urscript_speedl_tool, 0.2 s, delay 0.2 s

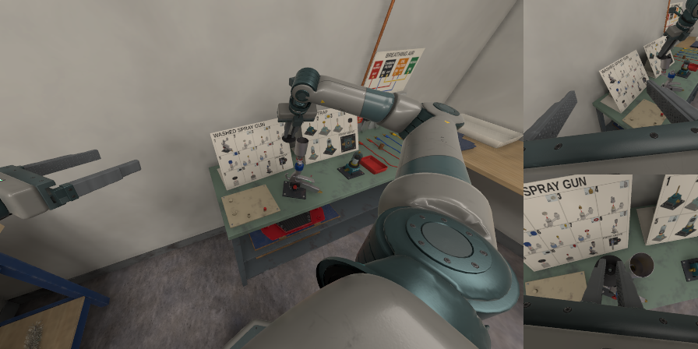R 117 381 658, -3 88 48, 100 0 6, 19. L -346 253 317, 36 28 89, 93 -6 -36, 128. Camera 689, 0 68 73, 100 0 0

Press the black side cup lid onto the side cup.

speedl(in_tool([-0.018, 0.028, 0.052, 0.00, 0.00, 0.00]), a=5) # right
rq_move(254) # right
speedl(in_tool([0.000, 0.000, 0.000, 0.00, 0.00, 0.00]), a=5) # left
rq_move(0) # left
